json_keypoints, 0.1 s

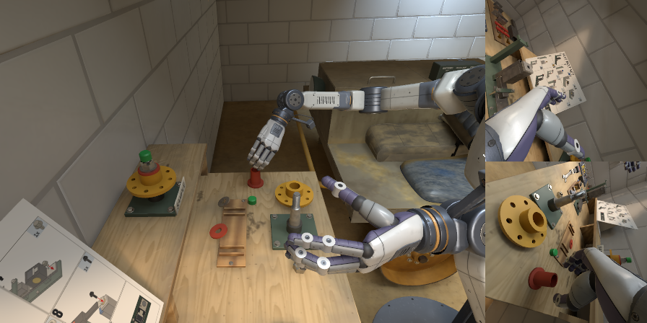R 629 -324 98, 53 -7 -85, 13 99 0, 56, tips 15 11 125, 21 82 125, 4 82 125, -13 82 122, -28 85 109. L 566 207 370, 86 -49 15, -51 -85 15, 96, tips 15 12 123, 21 -106 124, 4 -106 125, -13 -107 122, -28 -104 102. Base. Camera 647 511 658, 4 -83 -56, -100 -2 -4
{"right": {"points": [566.4, -315.5, 200.0, 624.5, -362.0, 98.4, 634.4, -286.5, 98.1], "thumb": [14.8, 11.2, 124.5], "index": [20.6, 82.4, 125.2], "middle": [4.0, 82.2, 125.4], "ring": [-12.8, 82.5, 121.9], "little": [-27.6, 84.8, 109.1]}, "left": {"points": [463.8, 266.8, 351.5, 536.6, 158.5, 378.4, 596.3, 256.5, 361.5], "thumb": [15.0, 12.0, 123.1], "index": [21.1, -105.6, 124.2], "middle": [4.0, -106.2, 125.3], "ring": [-12.6, -106.9, 121.5], "little": [-28.2, -104.4, 102.2]}, "base": [0.0, 0.0, 0.000]}

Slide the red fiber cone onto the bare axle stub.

{"right": {"points": [567.0, -316.3, 191.0, 625.1, -362.7, 89.4, 635.0, -287.4, 89.1], "thumb": [14.9, 11.3, 124.5], "index": [20.6, 82.5, 125.2], "middle": [4.0, 82.1, 125.8], "ring": [-12.7, 82.7, 122.0], "little": [-27.3, 84.4, 109.0]}, "left": {"points": [463.7, 266.8, 351.5, 536.5, 158.5, 378.4, 596.2, 256.5, 361.5]}, "base": [-0.3, 0.0, 0.000]}
